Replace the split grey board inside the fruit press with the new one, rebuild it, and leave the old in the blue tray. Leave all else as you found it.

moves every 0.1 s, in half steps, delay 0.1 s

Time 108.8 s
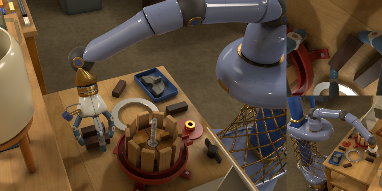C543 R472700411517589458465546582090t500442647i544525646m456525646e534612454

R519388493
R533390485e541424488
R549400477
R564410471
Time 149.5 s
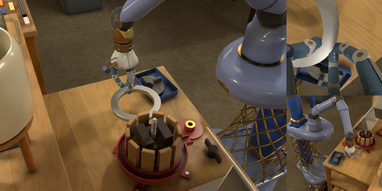C543 R490693469503600492460509591011t500469646i505501647m495501647e549579459

R509388463
R516400440
R520416420
R526434402
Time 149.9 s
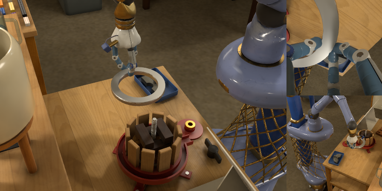C543 R493669460503600492460509591011t500469646i505501647m495501647e562568458

R528450394e544490467
R531464391500502500500
R530476389
R528510403499500498500
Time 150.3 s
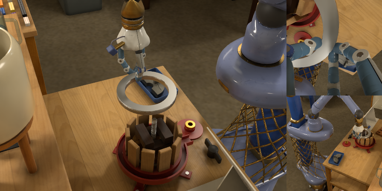C543 R499657438503600492460508591011t500469646i505501647m495501647e572565452

R522546424
R513560457
R505554487
R501530502
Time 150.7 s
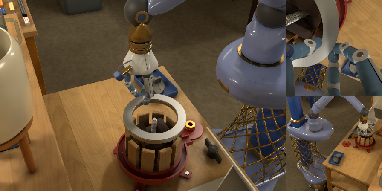C543 R504664421504600493460508591011t500469646i505501647m495501647e573569444

R499510503
hold
hold
hold
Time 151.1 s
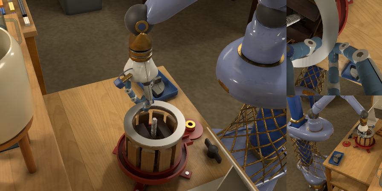C543 R504669421504600492460508591011t500469646i505501647m495501647e572570443

R500498500
R500500500
R500506500
R500510500
R500510500498500501500
R500508500
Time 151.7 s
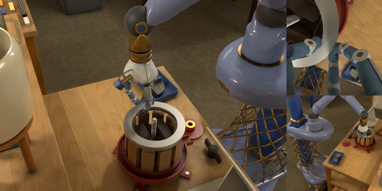C543 R504670421504600492460509591011t500469646i505501647m495501647e572571443

R500508500
R500510500
R501510502
R501510502
